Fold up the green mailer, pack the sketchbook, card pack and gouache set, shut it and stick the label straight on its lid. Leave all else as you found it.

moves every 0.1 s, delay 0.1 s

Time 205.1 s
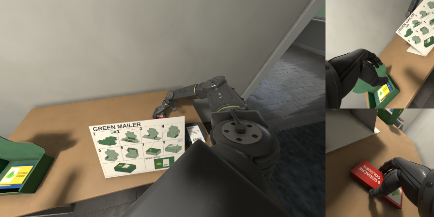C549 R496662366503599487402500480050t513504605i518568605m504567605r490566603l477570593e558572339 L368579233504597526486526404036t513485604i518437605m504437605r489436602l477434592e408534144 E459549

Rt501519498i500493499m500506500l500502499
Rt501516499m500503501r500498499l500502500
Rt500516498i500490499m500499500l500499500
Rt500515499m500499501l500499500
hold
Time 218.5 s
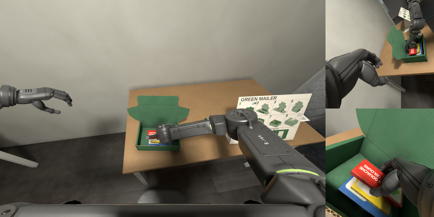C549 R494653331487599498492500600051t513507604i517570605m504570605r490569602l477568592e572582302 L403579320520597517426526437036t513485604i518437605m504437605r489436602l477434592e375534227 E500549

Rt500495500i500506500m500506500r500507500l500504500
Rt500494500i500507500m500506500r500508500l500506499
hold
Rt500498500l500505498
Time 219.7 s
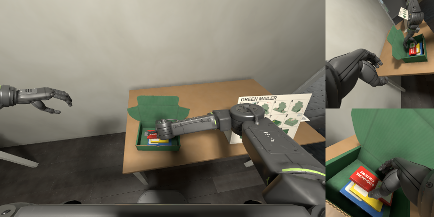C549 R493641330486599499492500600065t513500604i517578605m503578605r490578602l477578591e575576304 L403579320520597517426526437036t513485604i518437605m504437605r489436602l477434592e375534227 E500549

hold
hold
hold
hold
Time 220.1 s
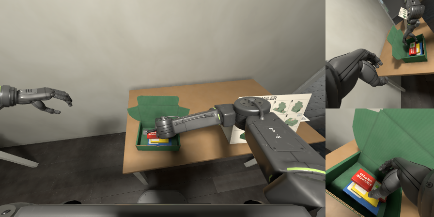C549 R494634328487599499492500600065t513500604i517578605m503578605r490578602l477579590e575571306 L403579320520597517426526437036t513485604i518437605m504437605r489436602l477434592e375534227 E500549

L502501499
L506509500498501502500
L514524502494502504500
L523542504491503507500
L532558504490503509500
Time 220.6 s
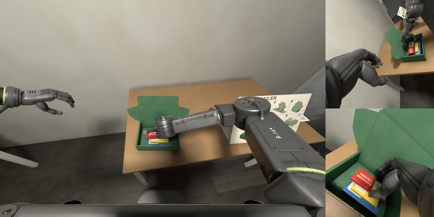C549 R494634328487599499492500600065t513500604i517578605m503578605r490578602l477579590e575571306 L405582320518597514425523438036t513485604i518437605m504437605r489436602l477434592e374535229 E500549

L538567503491502510500e496538531
L542570499493500509500e497546526
Re500499500 L542567496497497506500e500551519
L539559494501494503500e502553508
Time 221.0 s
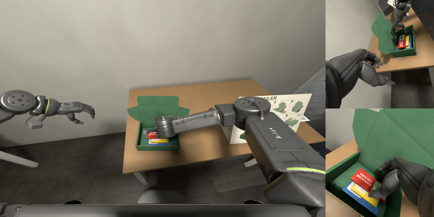C549 R494634328487599498492501600065t513500604i517578605m503578605r490578602l477579590e575571306 L416604321508600502422507438036t513485604i518437605m504437605r489436602l477434592e373546238 E500549

L532548493503492501500e504550500
L524536493504492499500e505544493
L517524494504493499500e505533492
L510513496503495499500e504521494
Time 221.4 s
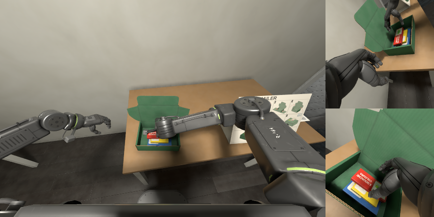C549 R493634328487599499492500600065t513500604i517578605m503578605r490578602l477579590e575570306 L427622320506600503427506432036t513485604i518437605m504437605r489436602l477434592e373563240 E500549

L505505497
hold
hold
hold
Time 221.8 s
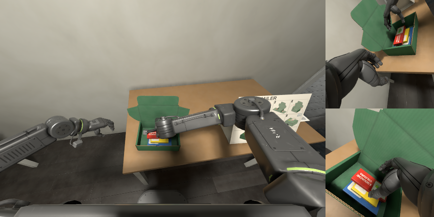C549 R493634328487599498492500600065t513500604i517578605m503578605r490578602l477579590e575570306 L430626319506600506430509429036t513485604i518437605m504437605r489436602l477434592e374568238 E500549

hold
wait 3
R502500500502493500500t500505500i500496500m500495500r500496500l500497501 L508477503501495496500t500504500i500495500m500495500r500495500l500495500
R504500500503486499500t500510500i500490500m500490500r500490500l500492502 L514455507502490491500
R506501500504480498500t500512500i500488500m500488500r500488500l500489501 L519439510503487488500e496474503
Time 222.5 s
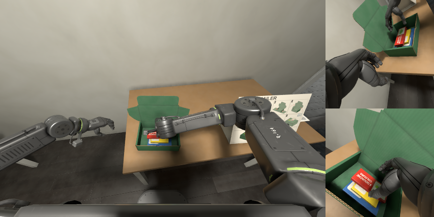C549 R494634328487599499488500599061t513502604i517576605m504576605r490577602l477578591e575570306 L431623320509599507432511427040t513487604i518435605m504435605r489434602l477432592e374567238 E500549

R507501500504478498500t500512500i500489500m500488500r500488500l500487501 L521435510503486487500e498488500
R507501501504478498500t500511500i500488500m500488500r500488500l500488500 L523436511503485486500e501510500
R506500501504478498500t500510500i500488500m500489500r500488500l500488500 L525438513504485486500e504519508
R506501501504479498500t500510500i500487500m500489500r500488500l500489500 L531446518504484485500e510538521
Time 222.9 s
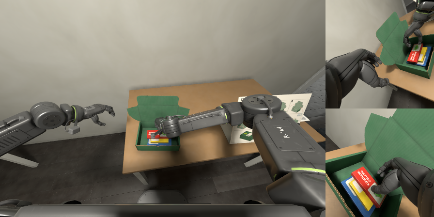C549 R495635328490599501464496593032t513516605i517561606m504560605r490561602l477562592e580567305 L438601324522597513448522418045t513489604i518432605m504432605r489431602l477430592e373561239 E500549

R506501501504479498500t500510500i500494500m500496500r500495500l500495500 L539455522504484485500e518552536
R506501501504479498500t500504500i500495500m500496500r500495500l500495500 L548468528504484485500e531566551
R506501501504478498500t500504500m500497500 L555479532504485486500
R507501501504478498500t500502499i500497499m500499500 L559487534504485486500
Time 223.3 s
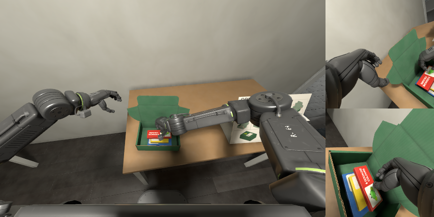C549 R497635329492600503441493581014t513526605i517552606m504553605r490553602l477554592e584564304 L451587333534591522469533411045t513489604i518432605m504432605r489431602l477429592e378577249 E500549

R507502501504478499500t501511497i500493498m500498499 L561491534504485486500
R505510502503480499500t500501500i500499500m499500500 L561492534504485486500
R503521503501483500500t500507498i500497499m500498499 L559494532504486487500
R501529504500485500500t501510496i500495498m500496499e490504504 L543506522503490491500
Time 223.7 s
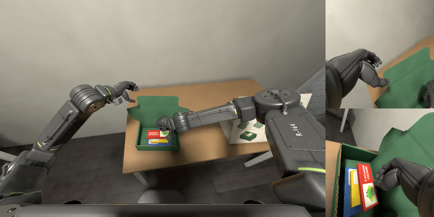C549 R499637330493600506423491563006t513531603i517547605m503551605r490551602l477552592e586560304 L471583345544584532491540409045t513489604i518432605m504432605r489431602l477429592e396595269 E500549

R500531504500486500500t500498501i500503501m500499501e486506505 L523520511502494495500
R500525503500490500500 L507530502
R499518500500494500500 L500533498
R500512499 L499534497
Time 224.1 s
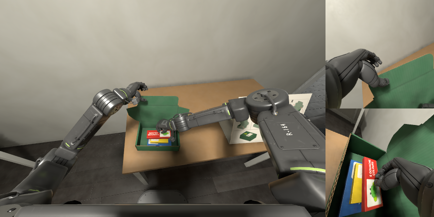C549 R499647331492600504414491551006t513531604i517549605m503550605r490551602l477552592e582562305 L479589350547580537500542409045t513489604i518432605m504432605r489431602l477429592e408603273 E500549

R501509499 L500533498
R501506500 L501524498
R501507499
R500507500t499497501 L500505500
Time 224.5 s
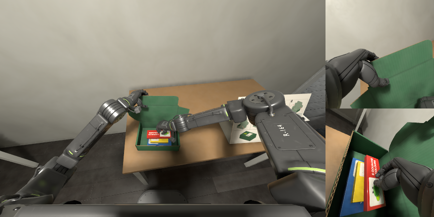C549 R499650332492600504414491550007t513531604i517550606m503550606r490551602l477552592e581564305 L479600350547580537500542409045t513489604i518432605m504432605r489431602l477429592e408608267 E500549

hold
Rt499496501
R500507500t499495501
hold
Rt499495502
Rt499494502
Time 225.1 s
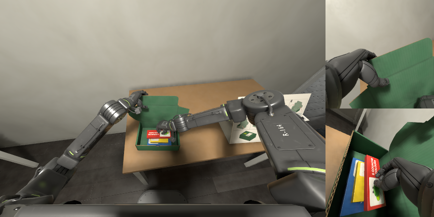C549 R499650332492600504414491550007t513531604i517550606m503550606r490551602l477552592e581564306 L479600350547580537500542409045t513489604i518432605m504432605r489431602l477429592e408608267 E500549

hold
L499500501
Rt498493502
L499500501
Rt498492503
hold
Rt498492502
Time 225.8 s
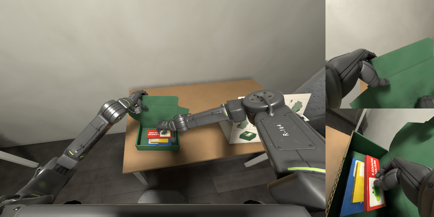C549 R499649332492600504414491550007t513530604i517550606m503550606r490551602l477552592e581563306 L479600351547580537500542409045t513489604i518432605m504432605r489431602l477429592e408608267 E500549

hold
Rt499491501 Lt500495500i500505500m500505500r500505500l500504500
L500501500t500489500i500511500m500510500r500511500l500509500
Rt499491502 L500503500t500488500i500512500m500512500r500512500l500510500
Rt498490502 L500504500t500489500i500511500m500512500r500512500l500510500
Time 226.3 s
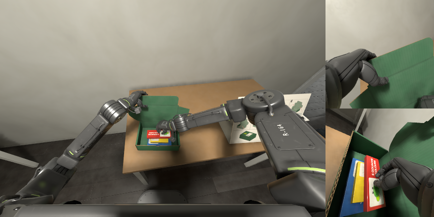C549 R499649332492600504414491550008t513530604i517550606m503550606r490551602l477552592e581563306 L479601351547580537500542409032t513483604i518439605m504438605r489438602l477435592e408608267 E500549

L500504500t500491500i500507500r500505500l500510500
L500503500t500498500r500505500l500505500
L501503500t500498500i500504500m500503500r500504500l500505500
L501504500i499500500m499500500r500505500l500504500
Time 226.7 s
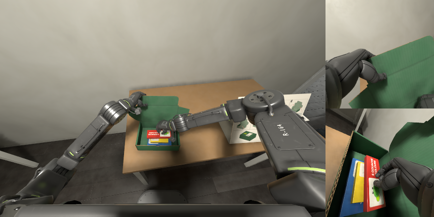C549 R499649332492600504414491550008t513530604i517550606m503550606r490551602l477552592e581563306 L479602351547580537500542409014t513474604i518448605m504448605r489447602l477445592e408608266 E500549

Rt498489502 L501504499504500500500t501489497i499505499m500502499r500505500l500505500
L500504498511500500500t502479492i499510496m500505498
L500504497517500500500t502476489i500513495m500506497
L500504497518500500500t502481491i500508496
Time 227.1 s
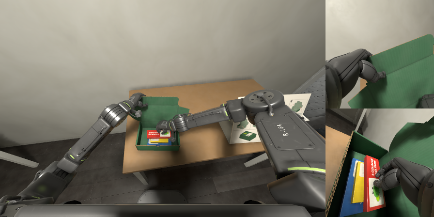C549 R499649332492600504414491550008t513530604i517550606m503550606r490551602l477552592e581563306 L479603350547578542500548412003t513468603i517454603m504451604r489452602l477450592e408609264 E500549

L500504498518500500500t501483493i500505498m500503499r500502500l500502500
Rt498488502 L500504500518500499500t501486495i499504499
L500505502520500499500t500488496i500504500m500500501
L500505503522500499500t500492497i500502500m500499501
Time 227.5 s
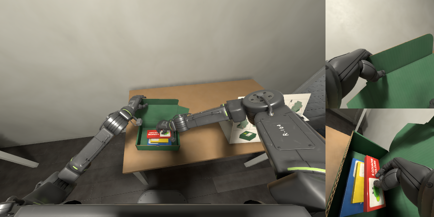C549 R498649332492600504414491550008t512530604i517550606m503550606r490551602l477552592e581564306 L479603350547567557500565424000t514467603i517454603m503455602r489454602l477452592e410614257 E500549

L500506504524500500500t499495498i500501500m500498501
Rt499487502 L500507504525499500500t499498499i500499500m500497501
L500508505525499500500t499500500i500498501m500497501
L500509505525499499500t499501500i500498501
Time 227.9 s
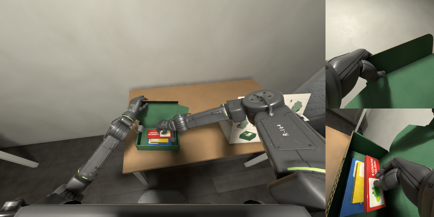C549 R498649332492600504414491550008t513529604i517550606m503550606r490551602l477552592e581564306 L479604352547550573500583444003t513468603i518452604m503453604r489454602l477452592e417620248 E500549

L500510507525500500500
L500511509525500500500
L500514517524500500500t499498499i500502499
Rt499487502 L500519528524500499500t501495499i500503499m500501500
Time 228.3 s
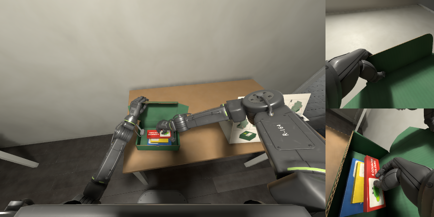C549 R498649332492600504414491550008t513529604i517550606m503550606r490551602l477552592e581564306 L479605355547527584499595469006t513469603i518450605m503451604r489454602l477452592e433626242 E500549

L500519532521500499500t501495499
Rt499486502 L500513523t501494499i500504499
L500505509503499499500t501497499
L500498496494499500500t500499499i500502499
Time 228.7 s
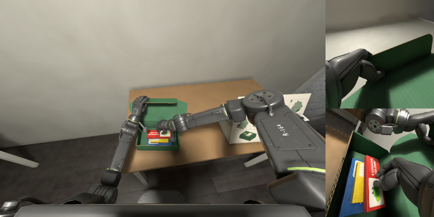C549 R498649332492600504414491550009t513529604i517550606m503550606r490551602l477552592e580563306 L479610363547509588500599490001t513465602i518451605m503452604r489454602l477452592e446627250 E500549

L500494488487500500500t500502500i500501500m500499500
L500492485483500500500t500503501i500499500
Rt498486502 L500492484482500500500t500502501i499501500
L500492483482500500500t500505502i500499501m500498501r500495500l500495500
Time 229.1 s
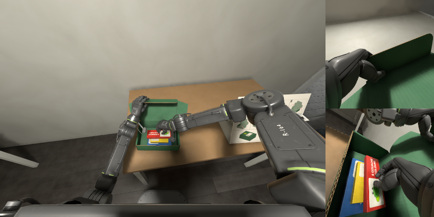C549 R498649332492600504414491550009t513529604i517550606m503550606r490551602l477552592e581563306 L479608359547522586500597475004t513467603i518450605m503451604r489454603l477452592e442627247 E500549

L500491483482500500500r500494500
L500491483482500499500m500499501r500495499
L501493486484500499500r500499500
Rt498487502 L501496491
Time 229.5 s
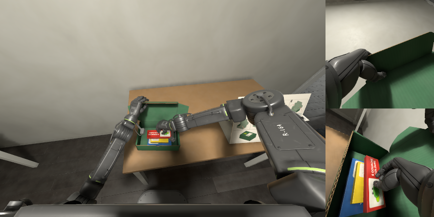C549 R498649332492600504414491550010t513528604i517550606m503550606r490551602l477552592e581563306 L479606353546539579500589455009t513471604i518449606m503450605r489448602l477448592e429625243 E500549

Li499501499
hold
hold
Rt498488502
hold
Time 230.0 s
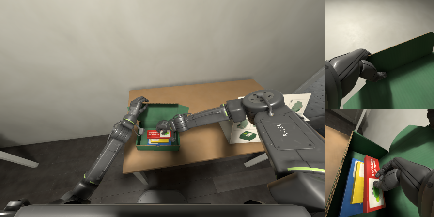C549 R498649332492600504414491550010t513528604i517550606m503550606r490551602l477552592e581563306 L479605352547544577500587450009t513472604i517450605m503450605r489449602l477447592e424623244 E500549

hold
hold
Rt498489502 L501501499i501499501
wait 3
Rt499489502 L501498499497500500500t500502500i500499500m500498500r500498500l500498500
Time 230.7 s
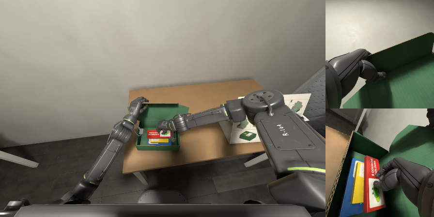C549 R498649332492600504414491550009t512528604i517550606m503550606r490551602l477552592e581563306 L479605351547544577500587450010t513472604i518449606m503450605r489449602l477447592e424623243 E500549

L501497496494500500500t500508500i500492499m500492500r500492500l501493500e482493507
Rt499490502 L501495494492500500500t500513500i500485499m500487500r501492500l500491500e478490509
L499493491492501501500r500491500l501491500e475488508
L497482480493503504500i500494500r500493500l500493499e465482506
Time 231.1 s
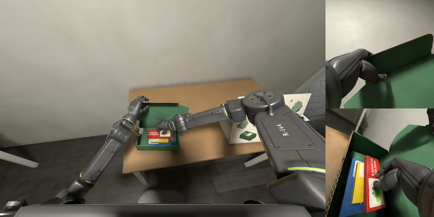C549 R498649332492600504414491550009t513529604i517550606m503550606r490551602l477552592e581563306 L480604350547549574500583444028t513480605i518439605m503441605r490442602l477440592e420622245 E500549

L495471468495505507500e453473504
L493466462496506508500e449468503
L492468463497507508500l500499500e453466502
L491478472497506507500e462470500
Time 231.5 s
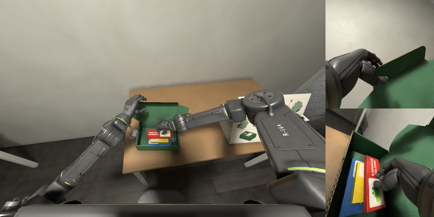C549 R499649332492600504414491550009t513529604i517550606m503550606r490551602l477552592e581563306 L478596340546557568492579440036t513485604i518436605m503437605r489437602l477435591e406614246 E500549

Rt499490503 L487488480498505506500e467471495
L476500484498505506500
L464509485498506507500
Rt499490502 L452515484497507508500
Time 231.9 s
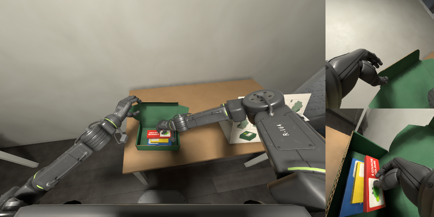C549 R498649332492600504414491550008t513529605i517550606m503550606r490551602l477552592e581563306 L471592332546562564482577438036t513485604i518436605m503437605r489436602l477435592e393604244 E500549

L447519485497508509500
Rt499490501 L449525492496508510500
L454532501496509510500
Rt499490501 L460540512496508510500
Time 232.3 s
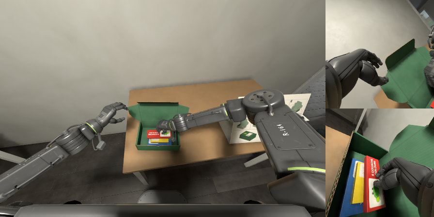C549 R499649332492600504414491550009t512529605i517550606m503550606r490551602l477552592e581563306 L454599328545569557469572438036t513485604i518436605m503437605r489436602l477435592e380585233 E500549

L463545520497508510500
L466547524497508511500
L468546524497507510500
Rt499490502 L477532517497505508500
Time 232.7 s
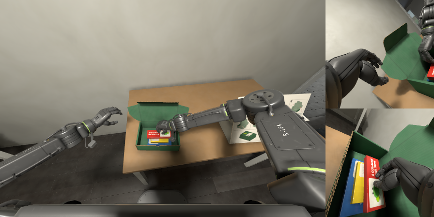C549 R499649332492600504414491550009t512529604i517550606m503550606r490551602l477552592e581563306 L442615334542576550454565439036t513485604i518436605m503437605r489436602l477435592e376576237 E500549

hold
Rt499491502 L497505502
hold
hold
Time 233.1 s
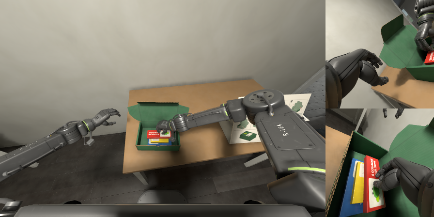C549 R499649332492600504414491550009t513529604i517550606m503550606r490551602l477552592e581563306 L437621337540579547449561440036t513485604i518436605m503437605r489436602l477435592e376575242 E500549

hold
L503507517t500494500i500505500m500506500r500506500l500506500
R501509499 L506515534t500489500i500511500m500511500r500512500l500512500
L508521547t500488500i500512500m500512500r500512500l500512500
Rt500491502 L510521548t500496499i500502499m500501499r500505500l500505500
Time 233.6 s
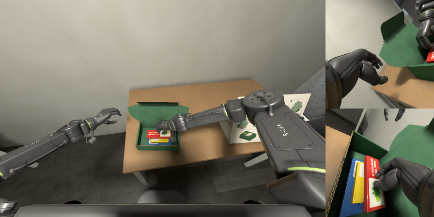C549 R499649332492600504414491550009t512529604i517550606m503550606r490551602l477552592e581563306 L437624342539579547449561440027t513480604i518441605m503441606r489441603l477440592e378577247 E500549

R502509500 L513519540t501485495i499507497m500504498r500503499l500503500
L517515530t500498500i500503500m500503500
L526513519i500502501m500504501r500502500
L532511511t499504503i500500502m500502501
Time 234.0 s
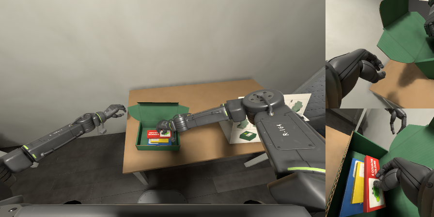C549 R499649332492600504414491550009t513529604i517550606m503550606r490551602l477552592e581563306 L441630356540579547449561440007t513468602i517450604m503448604r489448602l477447592e384584259 E500549

L532508503t500493498i500503499m500502499
L525503496t502479492i499511496m500506497
L516501488t500501500i500501500m500499500
L510499482i500497501m500498501
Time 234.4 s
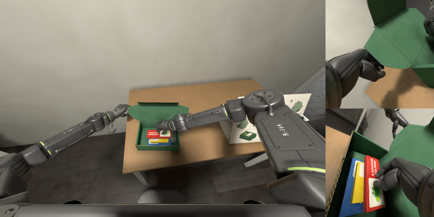C549 R499649332492600504414491550009t513529604i517550606m503550606r490551602l477552592e581563306 L451633358539579547449561439000t513464602i517453604m503452604r489450602l477448592e388588263 E500549

Rt500492502 L511498478i500496502
L513496477i500497501
L517494476i500498501
Rt501493502 L519491476
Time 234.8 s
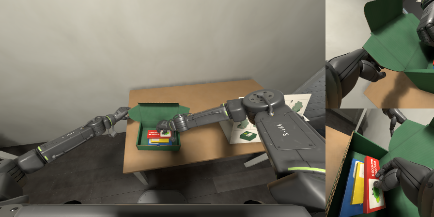C549 R499649332492600504414491550010t512528604i517550606m503550606r490551602l477552592e582563306 L454633352540579547450562440009t513471604i517449606m503450605r489450602l477448592e387589259 E500549

L520489478
L519487480
L519488483i500501499
L521490487
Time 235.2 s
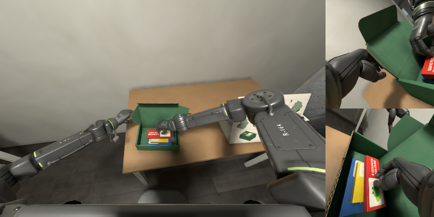C549 R499649332492600504414491550008t513529604i517550606m503550606r490551602l477552592e581563306 L459629344539579547450561439009t513471604i517450606m503450605r489450602l477448592e385588255 E500549

L523493492i501498500
L523496496
L518499498i501496501
L510500496i501495501
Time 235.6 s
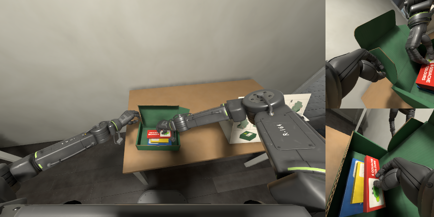C549 R499649332492600504414491550009t513529605i517550606m503550606r490551602l477552592e581563306 L466627341539579547449561439008t513471604i517453604m503450605r489450602l477448592e385588257 E500549

L507500483496503503500i501496501
L507501468493505506500e487472505
Rt500491502 L510505460490507509500e487468509
L513510462490507509500
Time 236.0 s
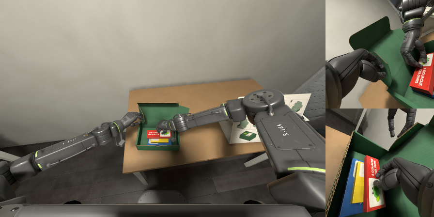C549 R499649332492600504414491550008t513529605i517550606m503550606r490551602l477552592e581563306 L469627336538582544446558439009t513471604i518449605m503450605r489450602l477448592e384585258 E500549

L511510474492505507500
Rt500490502 Li499502500
Rt500490501
L501501499
